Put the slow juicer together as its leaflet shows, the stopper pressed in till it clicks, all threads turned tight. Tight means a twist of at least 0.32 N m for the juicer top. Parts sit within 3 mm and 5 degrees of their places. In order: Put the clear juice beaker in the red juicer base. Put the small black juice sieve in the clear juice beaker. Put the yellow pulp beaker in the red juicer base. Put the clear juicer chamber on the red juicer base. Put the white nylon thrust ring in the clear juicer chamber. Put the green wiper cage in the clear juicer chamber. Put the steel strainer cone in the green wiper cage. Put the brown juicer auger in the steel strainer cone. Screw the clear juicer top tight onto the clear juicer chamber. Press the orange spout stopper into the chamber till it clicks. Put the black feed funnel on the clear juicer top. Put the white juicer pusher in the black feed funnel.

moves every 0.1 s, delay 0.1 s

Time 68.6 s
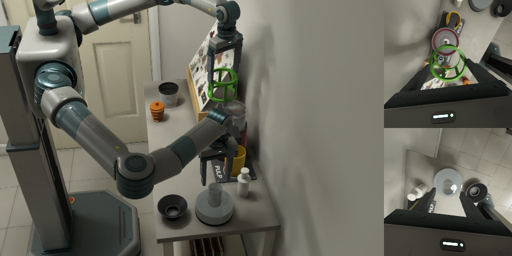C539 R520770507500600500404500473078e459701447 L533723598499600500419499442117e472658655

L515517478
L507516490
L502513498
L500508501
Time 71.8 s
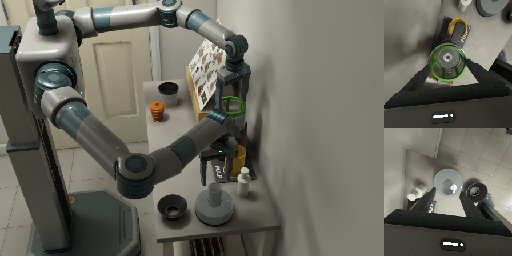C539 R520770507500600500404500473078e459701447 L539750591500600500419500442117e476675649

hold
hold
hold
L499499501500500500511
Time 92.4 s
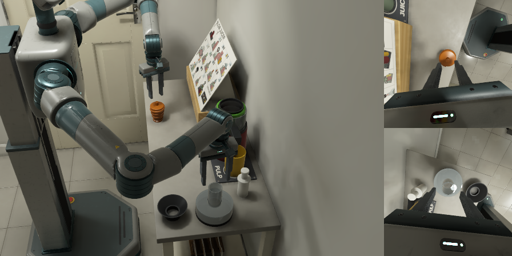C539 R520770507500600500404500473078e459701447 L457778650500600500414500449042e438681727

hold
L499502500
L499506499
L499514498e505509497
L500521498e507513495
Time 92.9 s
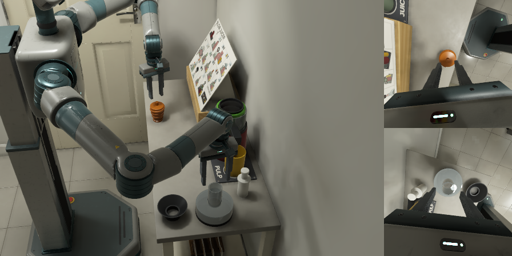C539 R520770507500600500404500473078e459701447 L457779649500600500414500449042e438682726

L500524499e507515494
L500523499e506513496
L499519500
L499514500
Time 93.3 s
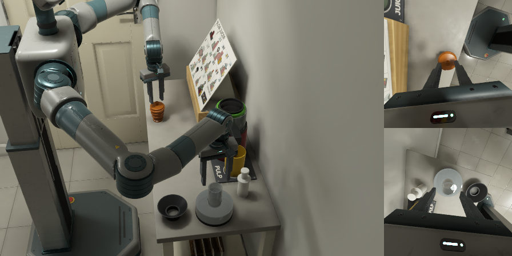C539 R520770507500600500404500473078e459701447 L458786649500600500414500449042e440686725

hold
hold
hold
L499500500
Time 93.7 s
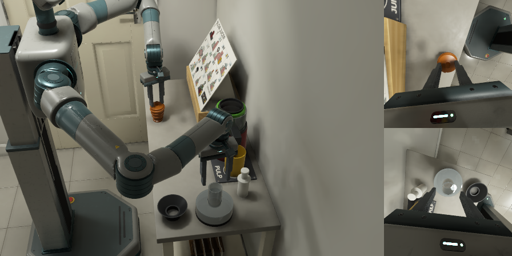C539 R520770507500600500404500473078e459701447 L458789649500600500414500449042e440687725

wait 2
L499499501500500500460
L499499501500500500460
L499499501500500500460
L499500500500500500485
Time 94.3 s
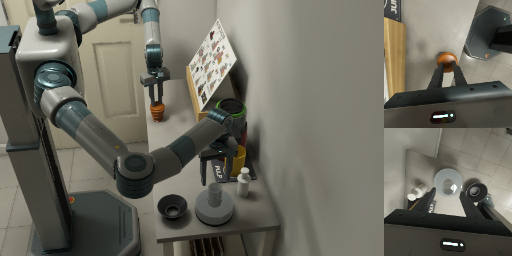C539 R520770507500600500404500473078e459701447 L458789649500600500414500449015e440688725

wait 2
L499497500
L499492500
L501483498
L506472495
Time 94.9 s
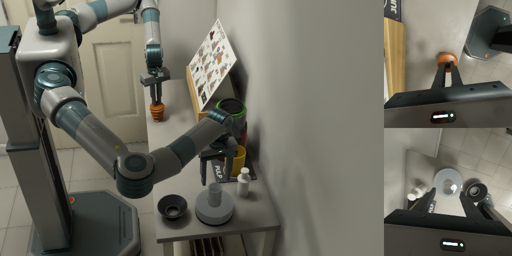C539 R520770507500600500404500473078e459701447 L458788649499600500414500449015e440687725

L514462489
L524453482e515469484
L534449476e521465476
L541448471500501499500e524464472
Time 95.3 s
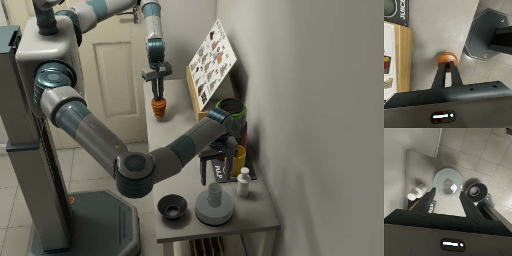C539 R520770507500600500404500473078e459701447 L463777645499600500414500449015e444678721

L544449468e525468469
L545449467e525469466
L545450467e524470464
L545449467
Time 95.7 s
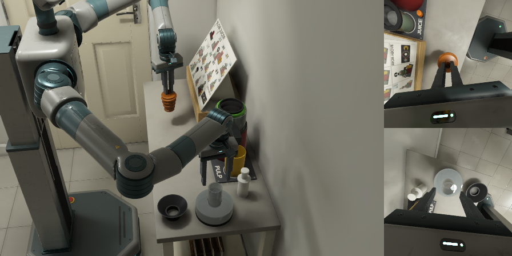C539 R520770507500600500404500473078e459701447 L476761636500600501414500450015e451668711

L545450467
L546450466
L546450467500501500500
L546450467
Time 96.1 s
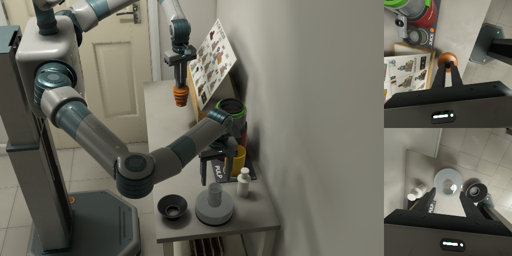C539 R520770507500600500404500473078e459701447 L491746625500600500413500450015e458660699

L545450467
L545450467499501499500
L544452468
L541456470
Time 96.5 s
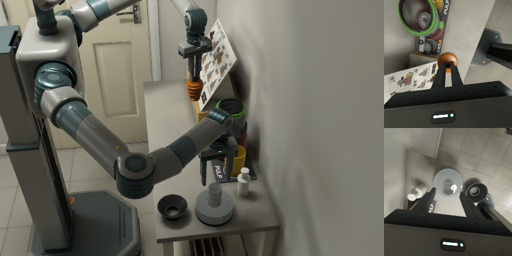C539 R520770507500600500404500473078e459701447 L505731614499600500413499451015e463655686

L540463471
L540474472
L543485469500501499500
L548493466
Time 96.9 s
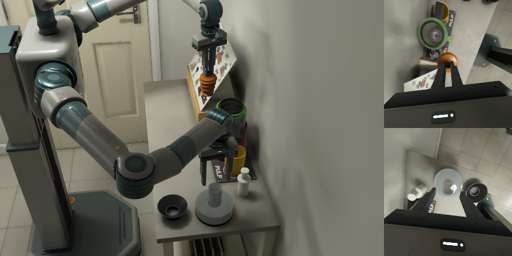C539 R520770507500600500404500473078e459701447 L518721605499600500413499451015e468653671

L548503465
L545514468
L535527475
L524537484
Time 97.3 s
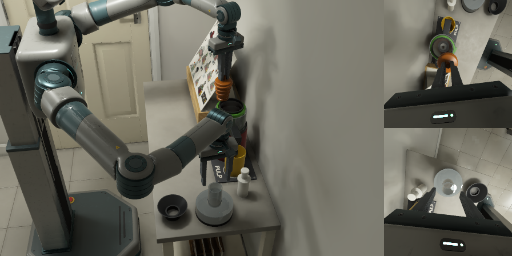C539 R520770507500600500404500473078e459701447 L533722594499600500412499452015e473658652

L514539491
L506534497
L501525500
L499516501
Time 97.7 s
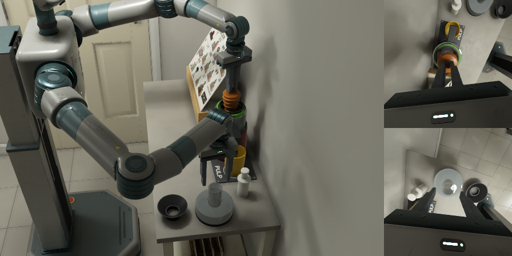C539 R520770507500600500404500473078e459701447 L538734591500600500412500452015e475665648

L498509501
hold
hold
hold
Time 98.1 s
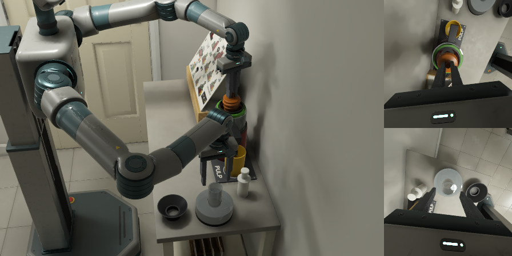C539 R520770507500600500404500473078e459701447 L538737591500600500412500452015e475667649

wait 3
Le500499495
L498498502
hold
hold
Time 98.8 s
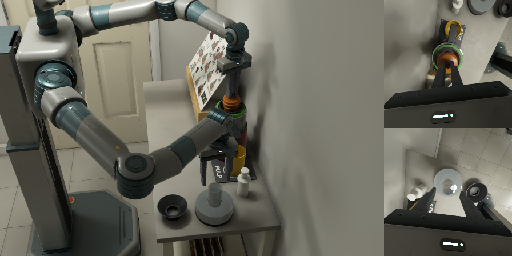C539 R520770507500600500404500473078e459701447 L538737591500600500412500452015e475666649

hold
L498498501
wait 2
R499502500 L498501501
R499507499 L499504501
R499516499 L499508501
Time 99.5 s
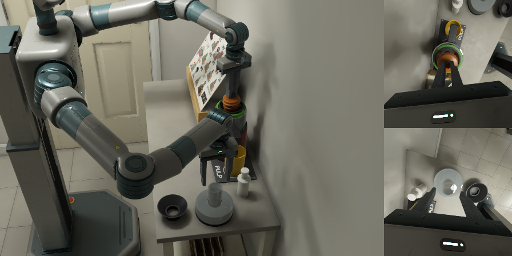C539 R520771507500600500404500473078e459701447 L538738591500600500412500452015e475666649

R499525499 L499510501
R499532499 L499512501
R499536500 L499514501
R499535500 L498516501
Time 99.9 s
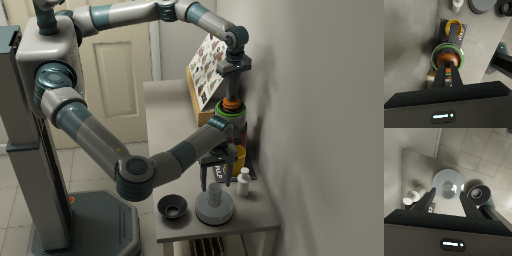C539 R520780506499600500404499473078e459705447 L539742591500600500412500452015e475668649

R499531501 L498517501
R499524501 L498514501
R498516501 L498510501
R499509501 L498506501
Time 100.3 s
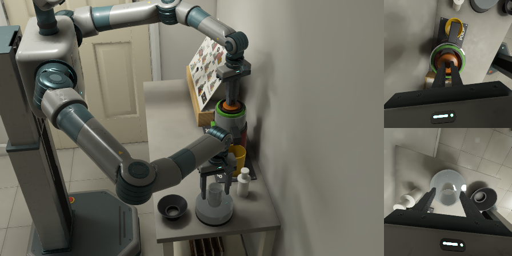C539 R520789506499600500404500473078e459709448 L539747591500600500412500452015e476671649

hold
hold
hold
hold
R498499500500500500460 L499500501500500500519
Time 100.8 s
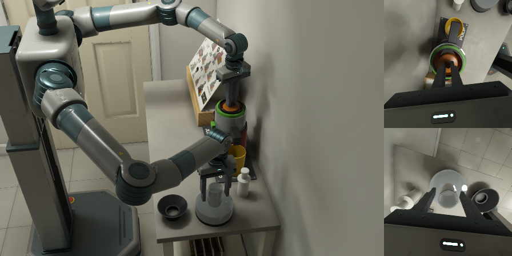C539 R520790506500600500404500473078e459709448 L538748591500600500412500452015e476672649

R498499500500500500460
R498499501500500500460
R499499501500500500490 L498499501
R499496501500500500490 L498496501
R499491501500500500490 L498491501
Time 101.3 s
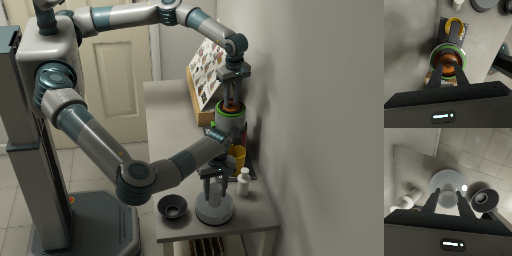C539 R520790506500600500404500473051e459709448 L539748591500600500412500452034e476672649

R499480502 L498483501
R500467504e505485501 L496474502
R501452509 L488470505500499500500
R502439514500499500500 L477473510500497500500
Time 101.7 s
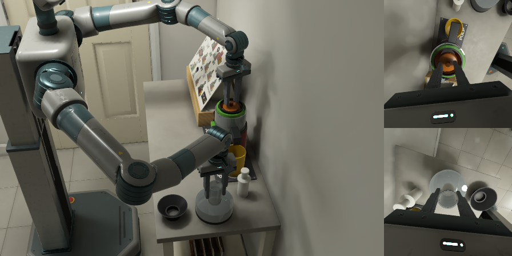C539 R520785507500600500404500473051e459706448 L538743591500600500412500452034e475668650

R503431521500498500500 L462483516500495500500
R504427526500497500500 L449495522500493500500
R505428532499496500500 L439507526500492500500
R506431538499495500500 L434518528500491500500e486494554
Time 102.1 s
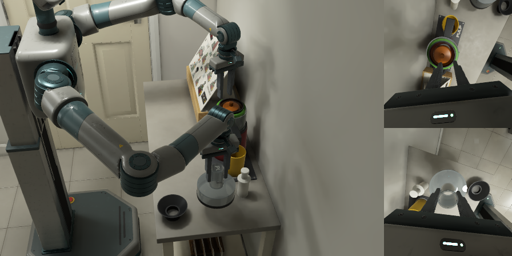C539 R521764513500600501404500471051e464698451 L527738596501600500415501447034e472662664

R508435545500494500500 L433526528500490501500e486498549
R510440550500494499500 L434532527500490501500e486503546
R511445555500494499500 L435536526499491501500e487508542
R511448559500493499500e533467549 L436537526499491501500e487510539
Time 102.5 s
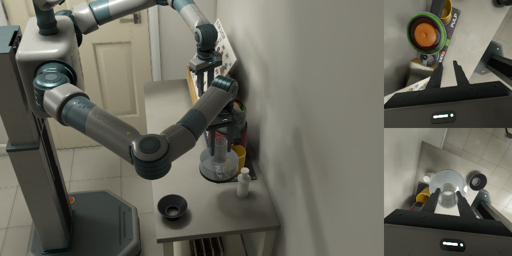C539 R524745526500600500406500465051e474690462 L508746604501600501421501439034e468661679

R511450561500493500500e531461552 L439536525499492501500
R511451563500493500500e529459556 L446532522500492501500
R512453563500493500500e525456558 L456525518500494501500
R512457565500492499500e523460562 L468518512500496501500
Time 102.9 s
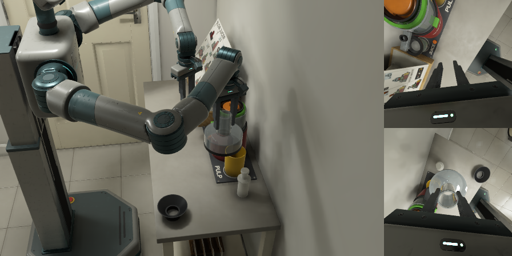C539 R528730545499600500409499458051e483678478 L490757612501600500427501432034e464664689

R513463568500492499500e520466565 L479511508500497501500
R514471571500491499500
R514481573500491499500 L494502502
R514490574501491499500
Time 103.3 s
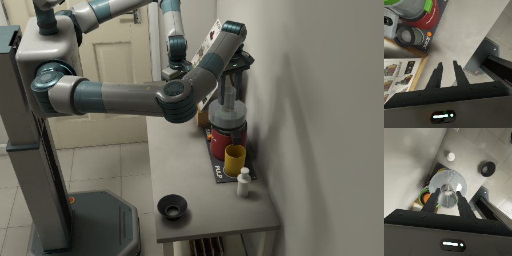C539 R533719566499600500413499451051e489669499 L484761614500600500429500430034e463665691

R513501569501492499500
R511512559501493499500
R507520542
R504523525500497499500
